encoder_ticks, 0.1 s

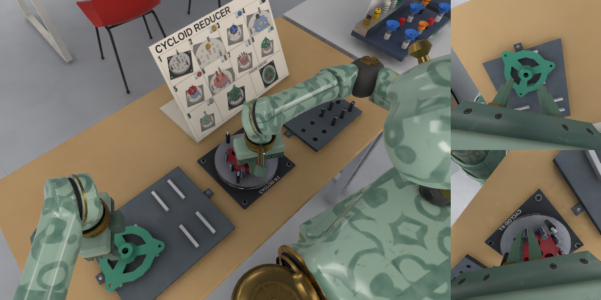R joints 89 3 -85 100 121 -120 -26, 388 59 64, 0 -1 -100, 29 96 -1, 11. L joints 103 93 -88 125 -126 115 66, 357 430 116, 1 0 -100, 96 -29 1, 50. Torso joints 272. Base. Camera 66 308 754, 50 -25 -83, -48 -88 -2
3063,2081,1086,3191,3422,685,1756,11,3221,3108,1048,3468,615,3358,2803,50,272,0,0,2048

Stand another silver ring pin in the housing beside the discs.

3062,2081,1086,3191,3421,685,1755,26,3221,3108,1048,3468,615,3358,2803,50,272,0,0,2048
